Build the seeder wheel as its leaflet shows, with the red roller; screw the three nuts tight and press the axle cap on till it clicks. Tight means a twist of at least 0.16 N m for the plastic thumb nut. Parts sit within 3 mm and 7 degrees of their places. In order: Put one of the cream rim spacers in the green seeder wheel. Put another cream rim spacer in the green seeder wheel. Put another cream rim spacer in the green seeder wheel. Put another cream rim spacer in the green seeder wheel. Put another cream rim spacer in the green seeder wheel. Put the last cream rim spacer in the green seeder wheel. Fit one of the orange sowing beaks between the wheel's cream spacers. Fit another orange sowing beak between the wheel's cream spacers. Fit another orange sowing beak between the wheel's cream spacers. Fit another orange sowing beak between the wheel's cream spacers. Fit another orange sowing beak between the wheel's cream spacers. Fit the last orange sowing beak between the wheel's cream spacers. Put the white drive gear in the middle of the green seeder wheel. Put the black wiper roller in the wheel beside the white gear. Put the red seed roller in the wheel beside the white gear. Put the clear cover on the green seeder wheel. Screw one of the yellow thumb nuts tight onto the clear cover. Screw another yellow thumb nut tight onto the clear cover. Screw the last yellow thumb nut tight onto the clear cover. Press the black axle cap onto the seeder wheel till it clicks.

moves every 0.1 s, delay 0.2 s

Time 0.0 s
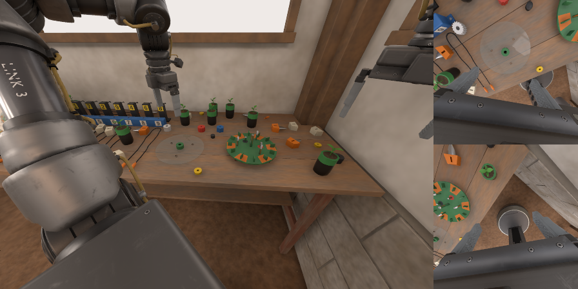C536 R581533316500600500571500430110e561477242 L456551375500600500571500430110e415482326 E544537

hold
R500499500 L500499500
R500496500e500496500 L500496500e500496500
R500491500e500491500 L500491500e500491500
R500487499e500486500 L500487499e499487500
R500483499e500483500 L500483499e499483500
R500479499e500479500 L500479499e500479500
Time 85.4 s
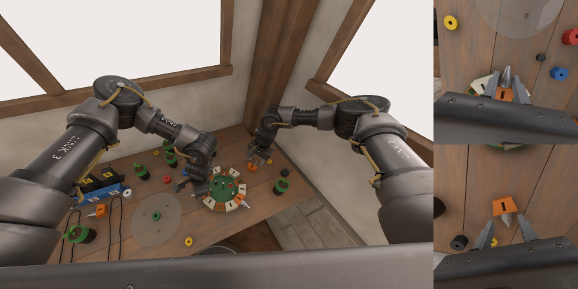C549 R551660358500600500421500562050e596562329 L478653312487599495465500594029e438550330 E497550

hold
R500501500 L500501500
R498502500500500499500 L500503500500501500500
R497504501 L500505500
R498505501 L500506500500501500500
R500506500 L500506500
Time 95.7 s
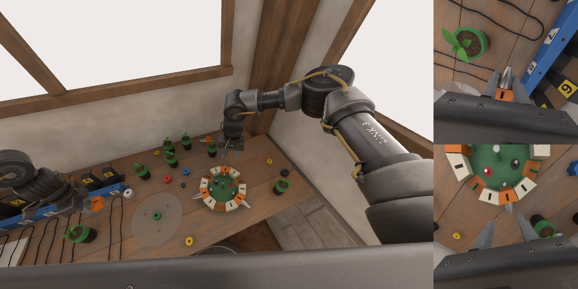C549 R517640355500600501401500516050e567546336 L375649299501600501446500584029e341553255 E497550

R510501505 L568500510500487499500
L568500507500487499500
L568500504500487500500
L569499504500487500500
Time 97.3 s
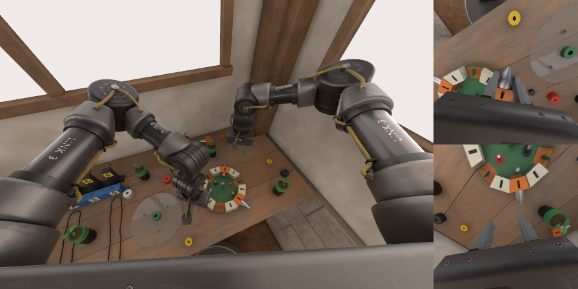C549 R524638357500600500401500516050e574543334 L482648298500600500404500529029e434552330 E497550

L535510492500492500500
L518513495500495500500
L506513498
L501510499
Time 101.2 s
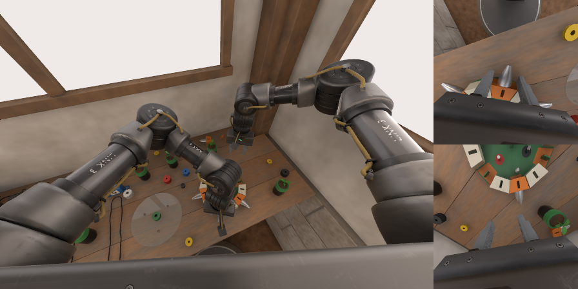C549 R524638357500600500401500516050e574543334 L501661293500600500401500515050e457565325 E497550

L500469499e500474502
L500480499
hold
hold
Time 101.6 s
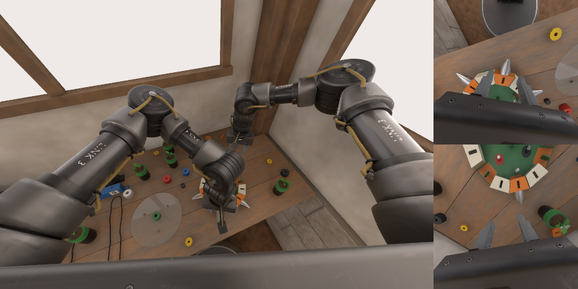C549 R524638357500600500401500516050e574543335 L501648293500600500401500515050e457554327 E497550

L500500500
hold
hold
B497500502
B488500507
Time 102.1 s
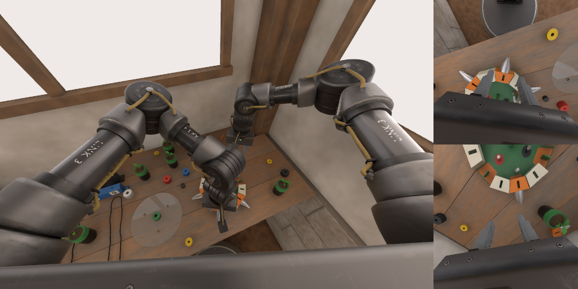C549 R524638357500600500401500516050e574543334 L501645293500600500401500515050e457552327 E497550

R500499499 B473500516
L500499497501500500500 B459499527
R499496494 L499498494 B448498536
R497496494 B441498539
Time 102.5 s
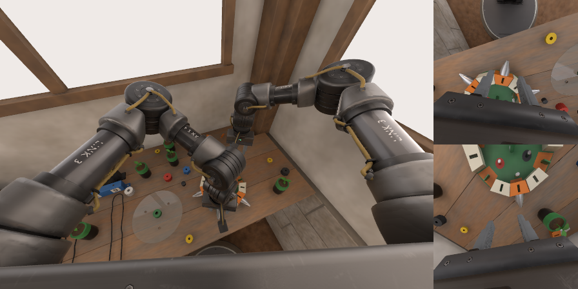C550 R524639356500600500401500516050e574543332 L501646292500600499401500515050e457552324 E497550

B439498538
B440497537
B447498533
B457498525
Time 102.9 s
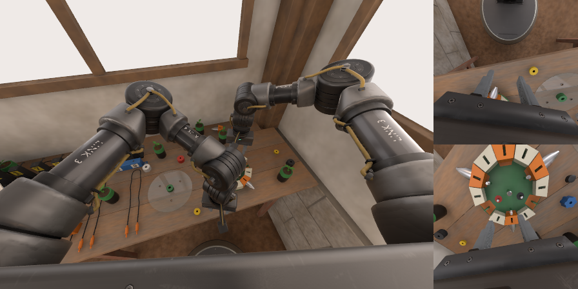C549 R524638358500600501401500516050e575543335 L501645294500600500401500515050e458552328 E497550

R501500501 B471499516
R501501501 B487499509
B503499508
B518500521
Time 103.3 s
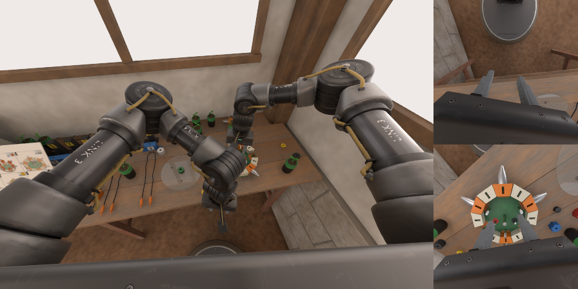C549 R524638358500600501401500516050e574543336 L501645294500600501401500515050e458552328 E497550

R499503505 B531500539
B542501555
B548502565
R496500501 L497500501 B552503572
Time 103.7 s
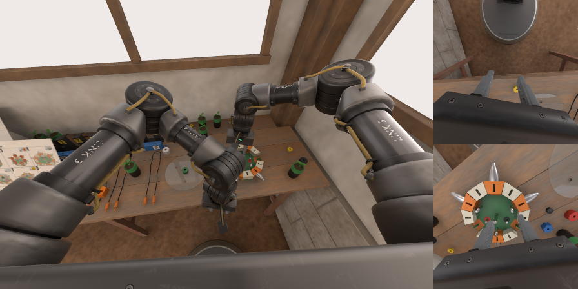C549 R523638358500600501401500516050e573543335 L500645294499600500401499515050e456552328 E497550

R498500500500500500500 B552503570
L500500499500499500500 B548502564
B540502553
R501498498 B529501540
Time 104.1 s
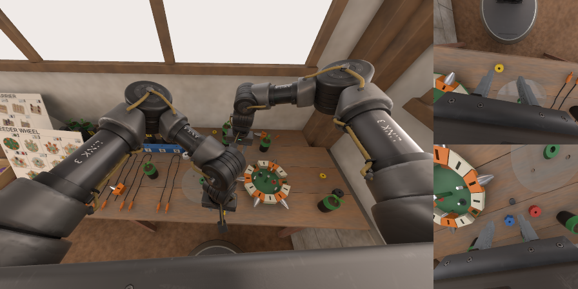C549 R523638357500600500401500516050e574543334 L501645293500600500401500515050e458552326 E497550

B516500522
R502497496
L502498496501501500500
hold
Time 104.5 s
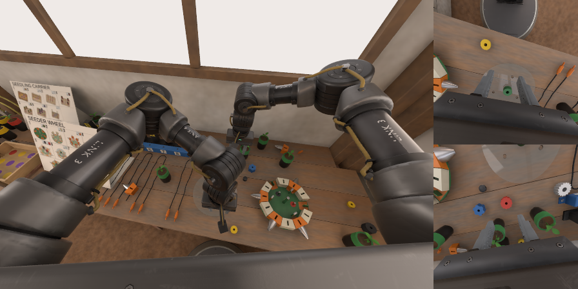C550 R524638357500600500401500516050e575543333 L501646292500600499401500514050e458552325 E497550

hold
hold
L499501502
L500500500
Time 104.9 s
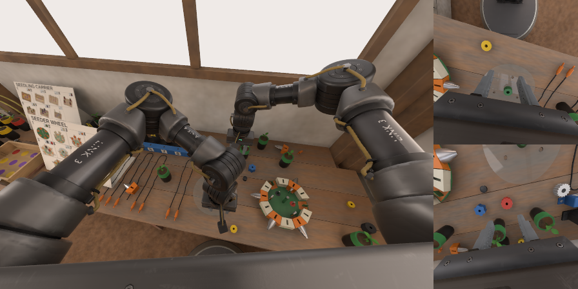C549 R524638357500600501401500516050e574543335 L501645293500600501401500515050e457552327 E497550

hold
hold
hold
R500499501500501500500 L499499501
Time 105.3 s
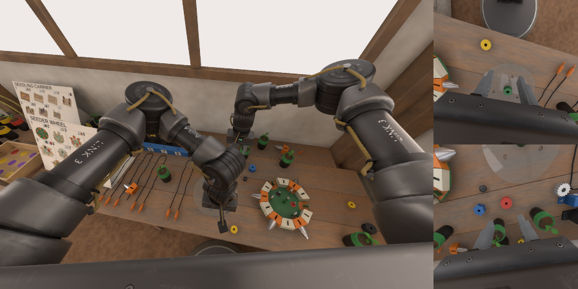C549 R524638357500600501401500516050e574543335 L501645293500600500401500515050e458552327 E497550

R501493500500505500500 L494493502500496500500
R503486501499510500500e503495499 L487487503500492500500e489481503
R510479503499518500500e508486498 L471486507500487500500e473475505
R520478508500525499500e514479496 L455490512500483500500e456479507
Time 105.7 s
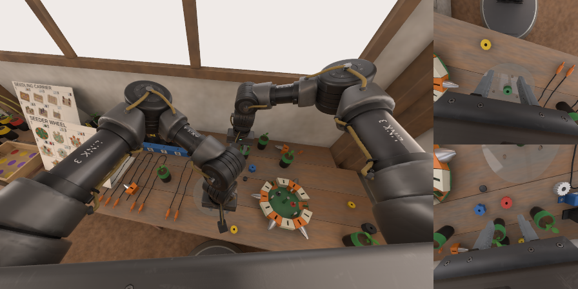C549 R524637357500600500402500519050e575543334 L500644293500600500401500513050e457551327 E497550

R535482515500532500500e525482494 L440495517499479500500e435488507
R547490520500536500500 L433499519499478500500
R557496523499539500500 L431500520500478500500
R560499524500539500500 L432500519500478500500
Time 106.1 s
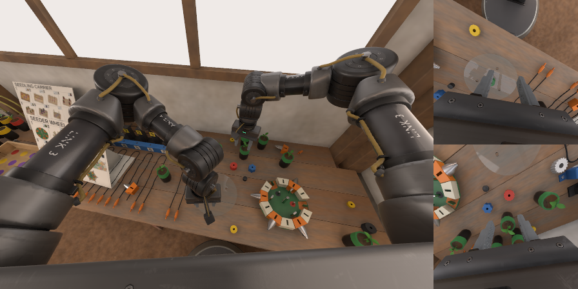C549 R531629360500600500412500548050e580536333 L485640298500600500400500492050e441543330 E497550

R562500525500539500500 L431500519500478501500
R561500524500538500500e526502491 L431500518500478501500
R560500524500538499500e520498492 L430500518500478501500
R559499524501537499500e517500493 L430500519500477500500
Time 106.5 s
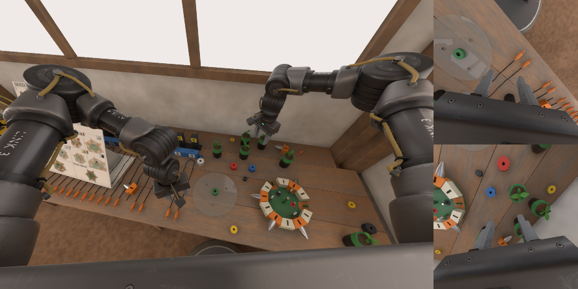C549 R554628369500600500449500586050e595538329 L458640306501600500408501462050e408543326 E497550

R552500522503533499500e517504493 L431500519500478500500
R544501519506528500500e519505492 L431500519500478500500
R536503517509524500500 L431500519500478501500
R533504515510523500500 L432500519500478501500
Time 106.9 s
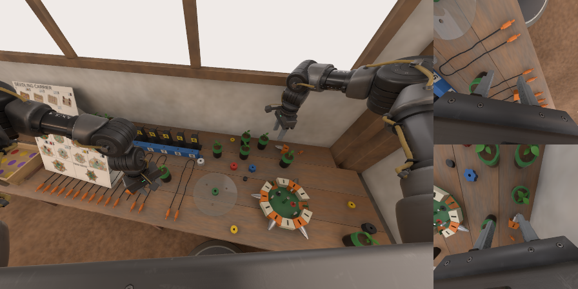C549 R575628378500600500492500600050e603539326 L434640312501600500421500438050e377542311 E497550

R529511514510525500500 L437500517500480501500
R525518512509526501500 L445499515500482500500
R516523508506521502500 L460500512501487500500
R508521504503514502500 L473500509501491500500
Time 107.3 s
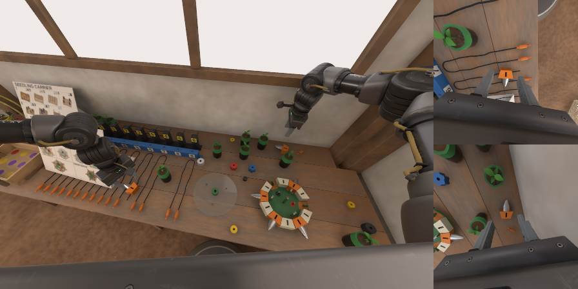C549 R591631385502599513531487594050e610542323 L404641321500600499445500416050e359542293 E497550

R502516501502507501500 L487500504500496501500
R500512500
R500507500
hold
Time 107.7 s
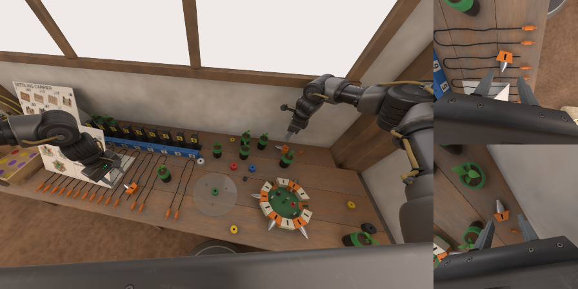C549 R595639387503598518551483585050e613549321 L392641324501600500457500410050e354543286 E497550

hold
hold
hold
R499508500 L500509501
R499519501 L499519503501500500500
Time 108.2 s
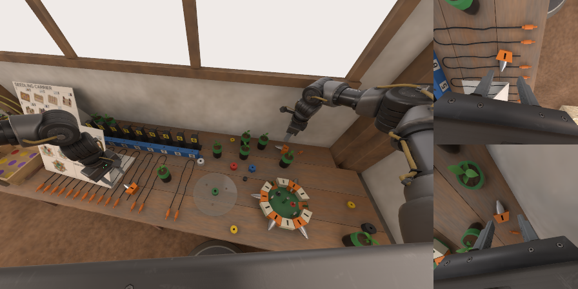C549 R595641387504598518551483584050e613550321 L392641324500600500457500410050e354543287 E497550

R498532502 L499532505
R498539503 L498539506
R498537502498499500500 L498537505500499500500
R498528500494499501500 L498528503
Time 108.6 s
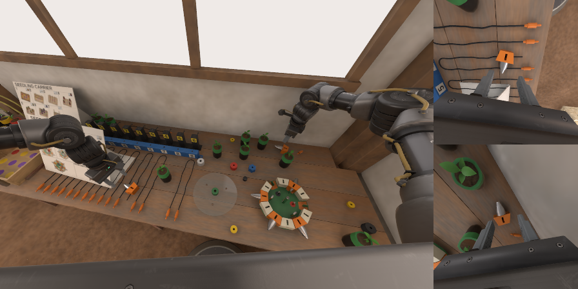C549 R595647388503598518551483584050e611554322 L391647326500600500457500409050e355547288 E497550

R499518499493499501500 L500518501e504509505
R499512498494500501500 L500512500e503503504
L500506500e502500503
R500502499e496499503 Le499501501
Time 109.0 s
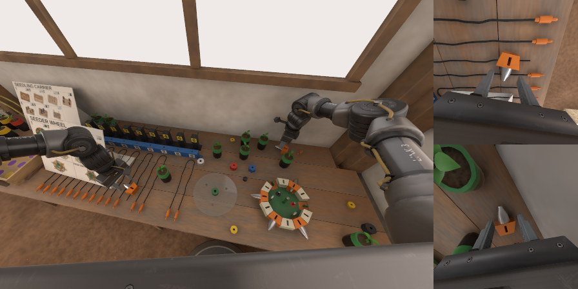C549 R594659388502599512550489586050e603562325 L391659327500600500458500409050e357553291 E497550

hold
hold
hold
R500500500
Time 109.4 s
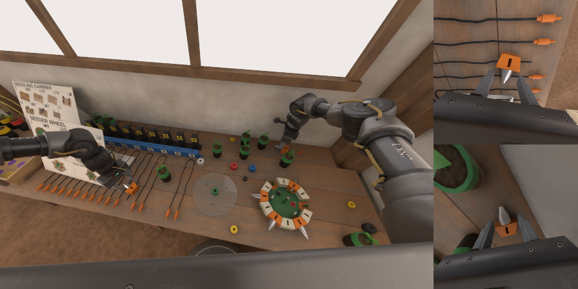C549 R594660388502600509550491586050e600563327 L391661327500600500458500409050e357553292 E497550

hold
hold
hold
R500501500499500501500
R500503500
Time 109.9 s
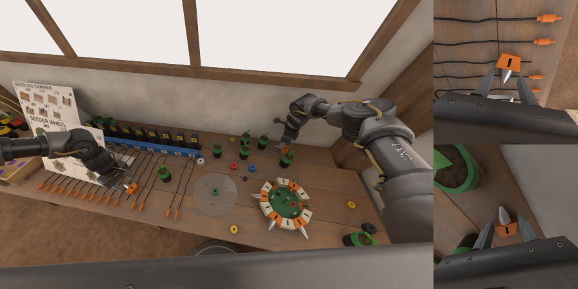C549 R594661387502600509550491586050e600563327 L391661327500600500458500409050e357554292 E497550

R500506500498500501500
R500507499497500500500
R500507499497500500500
R500505499497500500500
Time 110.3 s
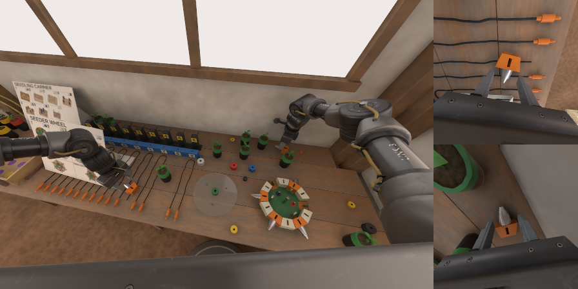C549 R594662388501600508550493586050e599564327 L391661327500600500458500409050e357554292 E497550

R500506499497500501500
R500506499497500501500
R500506499497500500500
R500505500498500500500
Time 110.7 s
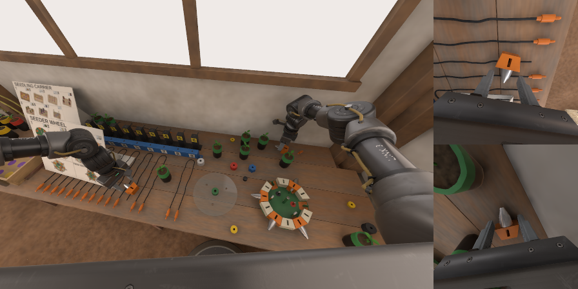C549 R594664387500600503551497586050e593567329 L391661327500600500458500409050e357554292 E497550

R500506500
R500506500499500500500
R500506500
R499505500
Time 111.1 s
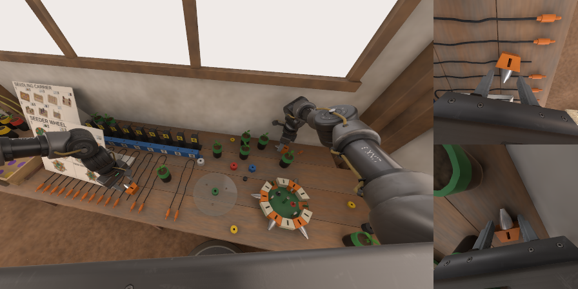C549 R594667387500600500550500586050e587571330 L391661327500600500458500409050e358554292 E497550

R501505500
hold
R500501500
hold
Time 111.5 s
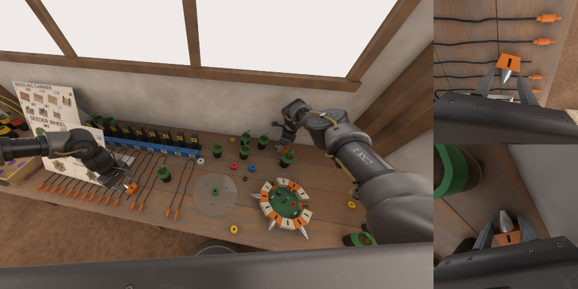C549 R594669387500600500551500586050e583574330 L391661327500600500458500409050e358554292 E497550

hold
R500500500500500500477
hold
hold
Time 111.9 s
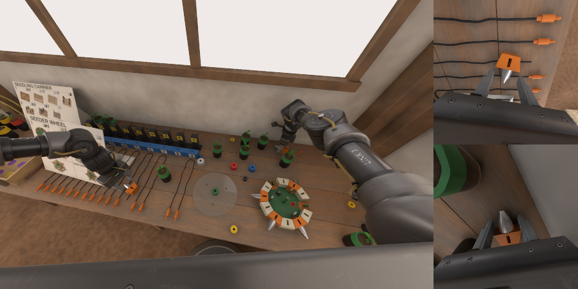C549 R594669387500600500551500586050e583574330 L391661327500600500458500409050e357554292 E497550

hold
R500499499
R501492500502500500500
R501483501505500499500
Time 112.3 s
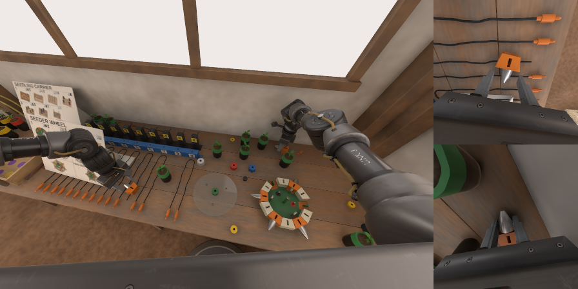C549 R594669387500600500551500586029e583574330 L391661327500600500458500409050e357554292 E497550

R501477502507498499500
R500477502509494498500
R501479502509492498500
R500479502509491498500
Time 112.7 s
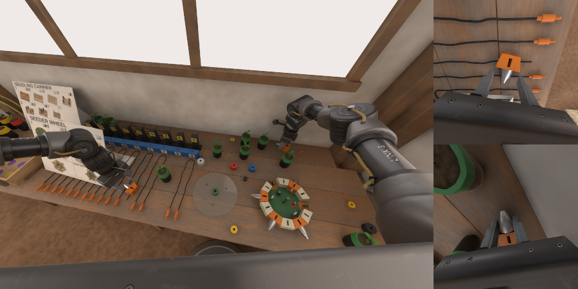C549 R594663387501600506549494587029e594567328 L391661327500600500458500409050e357554292 E497550

R500475502508487497500
R499471500505481496500
R500464497501472495500
R501462492497466494500
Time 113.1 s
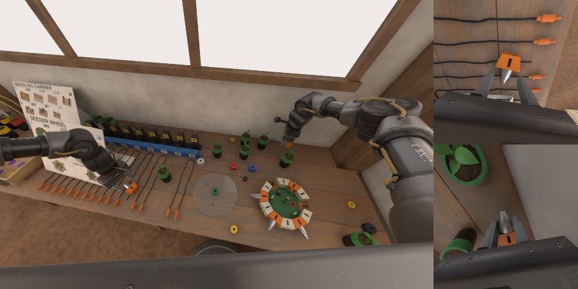C549 R594654388503598519534481592029e608560323 L391661327500600500458500409050e357554292 E497550

R502466486493465495500
R501474481490467497500
R502483472487468499500e500478499
R503489464486467500500e503481497
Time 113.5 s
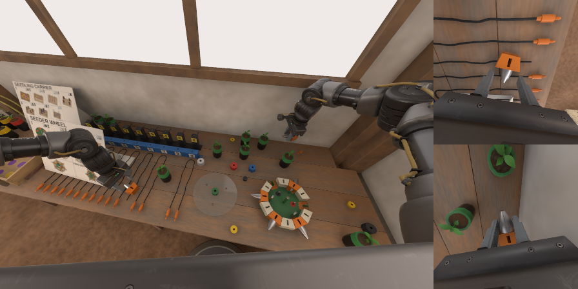C549 R595640385502599515490485598029e613548322 L391661327500600500458500409050e357554292 E497550

R504494457490464500500e515484489
R505497452495461500500e527486480
R507499446499458500500e537488471
R507499442500456500500e541497466
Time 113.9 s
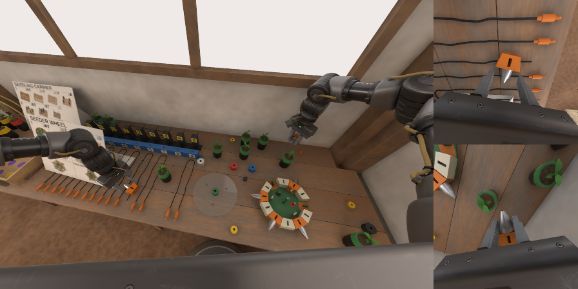C549 R596636370500600501446499584029e615541319 L391661327500600500458500409050e358554292 E497550

R507499440500454500500
R507500440499453500500
R506500439499453500500
R506500439499453500500e532507462
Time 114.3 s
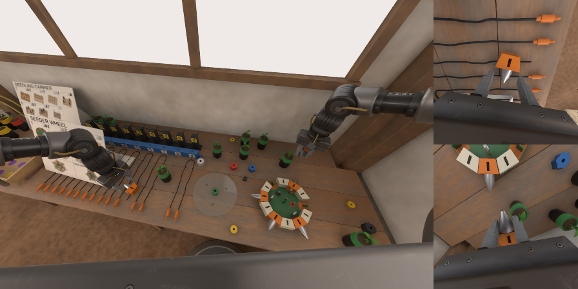C549 R598636348500600500407500538029e630539307 L391661327500600500458500409050e357554292 E497550

R506500440500454500500
R507501440500453500500
R507502442499454500500
R506504445499454500500
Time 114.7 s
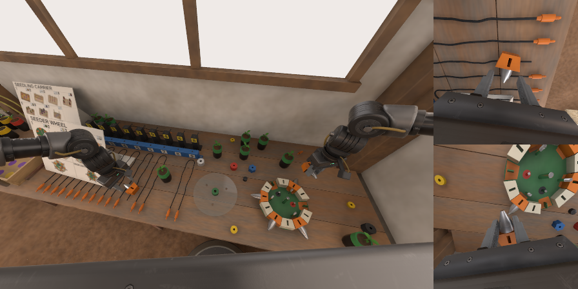C549 R601636324500600500403500475029e642541292 L391661327500600500458500409050e358554292 E497550

R505511453499454500500
R504519462499455500500
R503526475499460500500
R502529486500467500500 L500500500
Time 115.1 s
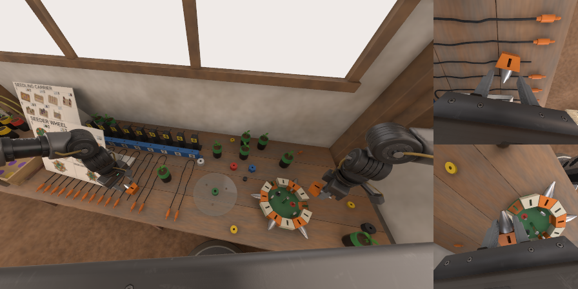C549 R603639304500600500437500422029e650545278 L391661327500600500458500409050e358554292 E497550

R501527494500476500500e501516499
R500522498500484500500e500516500
R500516500500491501500
R500512500
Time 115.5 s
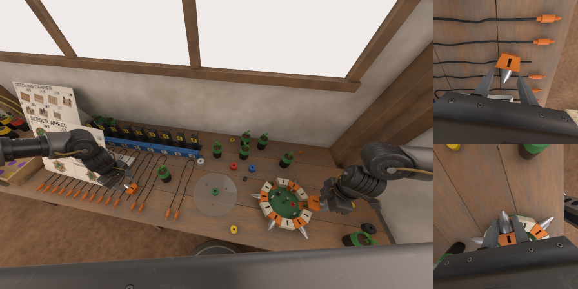C549 R604649298501600500472500404029e651551275 L391661327500600500458500409050e357554292 E497550

hold
R500502500
hold
hold
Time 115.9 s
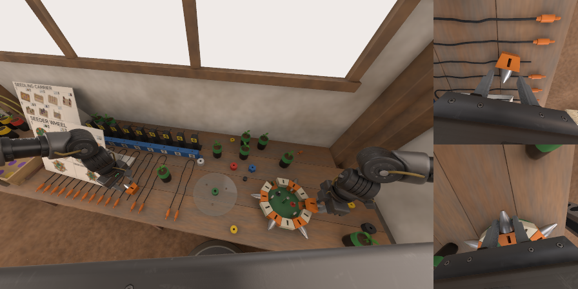C549 R604654298500600500480500402029e651554276 L391661327500600500458500409050e357554292 E497550

hold
R499500501 L500501500
R498501503 L500503500
R497502505 L500505500
R498503504 L500506500
R498504503 L500506500e500509499
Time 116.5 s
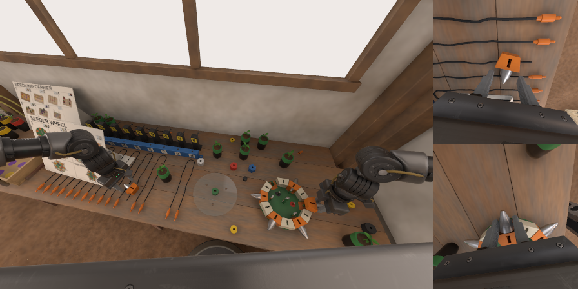C549 R603655299500600500479500402029e651554276 L391662327500600500458500409050e357554292 E497550

R499505501 L500506500e500510499
R500505500 L500506499e500509499
R500505500 L500505499e500506499
R500506500 L500505499
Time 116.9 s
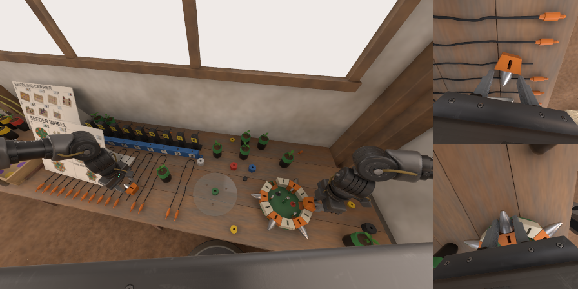C549 R603656300500600500479500402029e650555278 L391664327500600500458500409050e358556292 E497550

R500506500 L499506500
R500506500 L499507500
R500506500 L500506500
R500507500 L501505500
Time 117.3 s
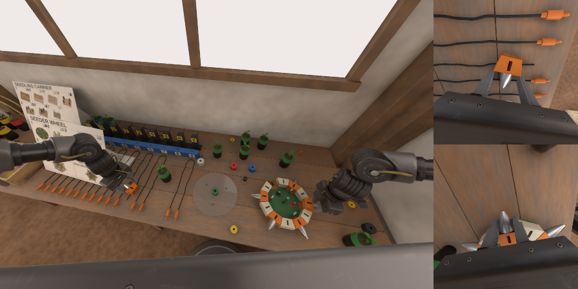C549 R603659300500600499479499402029e650556279 L391666327500600500458500409050e358559292 E497550

R500506500 L500505500
R500506500 L500505500
R500506500
R500505500
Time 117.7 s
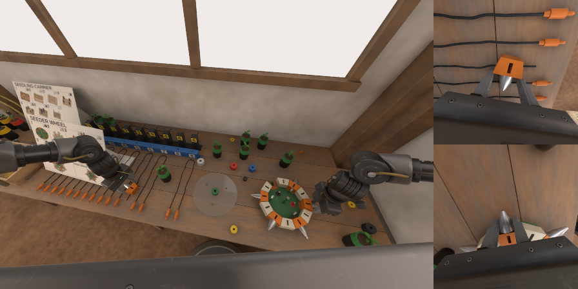C549 R603661300500600499480499402029e649557279 L391668327500600500458500409050e358560292 E497550

R500503500 L500500500
hold
hold
R500500500500500500521 L500500500499500500477
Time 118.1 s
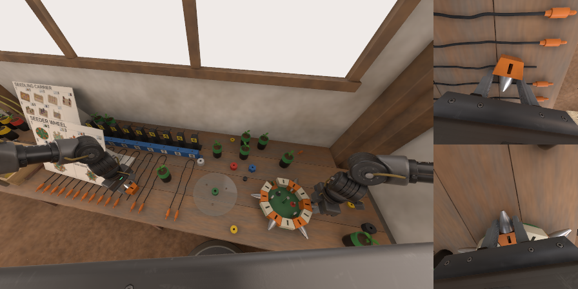C549 R603663300500600500480500402029e649558280 L391669327500600500458500409050e358561292 E497550

hold
hold
hold
hold
hold
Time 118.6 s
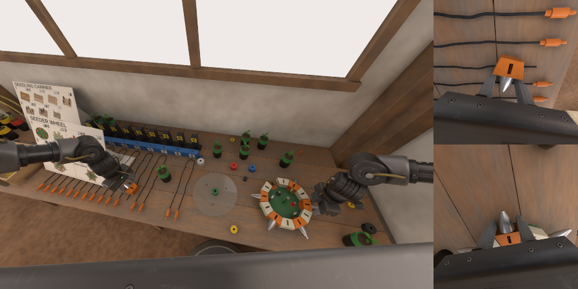C549 R603663300500600500480500402050e649558279 L391669327500600500458500409032e359561292 E497550

R500498500 L500497500
R500490500 L500488500
R499478500 L500476500
R498462500 L500460500
